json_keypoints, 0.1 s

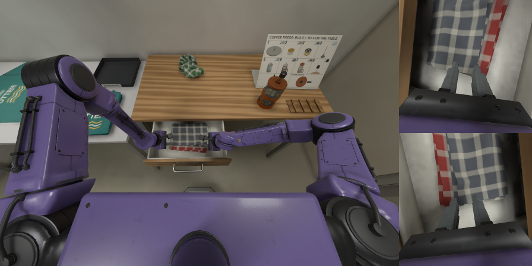R 434 -40 809, 36 38 -85, 92 1 39, 31. L 443 170 810, 37 -38 -85, -92 -1 -40, 30. Base. Head 0 62. Camera 115 0 1522, 47 0 -88, 0 -100 0
{"right": {"points": [391.7, -85.8, 912.0, 411.0, -40.5, 799.7, 457.6, -40.1, 819.2]}, "left": {"points": [398.9, 215.1, 911.9, 420.5, 169.7, 800.2, 466.2, 170.1, 819.9]}, "base": [0.0, 0.0, 0.000], "head": [0.001, 1.083]}

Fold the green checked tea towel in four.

{"right": {"points": [387.2, -98.1, 950.4, 406.6, -53.0, 838.0, 453.2, -52.5, 857.6]}, "left": {"points": [394.5, 228.2, 950.7, 416.1, 182.8, 838.9, 461.8, 183.1, 858.7]}, "base": [-0.1, 0.0, 0.000]}
